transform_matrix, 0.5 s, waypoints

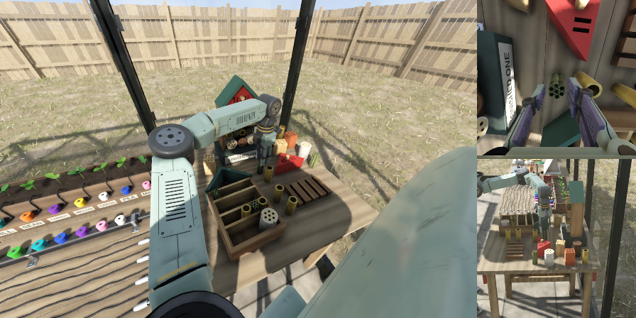R 608 -465 94, 0 0 -100, -99 15 0, 40. Base. Camera 224 -50 562, 61 -45 -65, -59 -80 0
matrix: -0.148 -0.989 0.004 0.608 -0.989 0.148 0.000 -0.465 -0.001 -0.003 -1.000 0.094; gripper: 0.040
base: 0.000 0.000 0.000

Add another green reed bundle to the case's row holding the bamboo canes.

matrix: -0.149 -0.989 0.004 0.608 -0.989 0.149 0.000 -0.464 0.000 -0.004 -1.000 0.107; gripper: 0.027
